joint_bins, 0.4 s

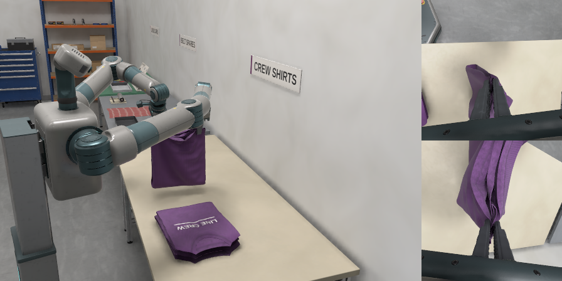R joints 96 -14 -89 42 -78 69 -115, 725 269 1140, 13 41 -90, 12 90 42, 9. L joints 117 42 -112 125 -84 100 -110, 499 301 1140, 6 42 -91, 13 90 42, 8. Torso joints 789. Base. Camera -206 -1388 1750, 49 81 -33, 86 -51 1

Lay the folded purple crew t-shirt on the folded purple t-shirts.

128 127 128 125 128 128 127 10 128 129 128 128 127 128 127 13 128 99 51 128
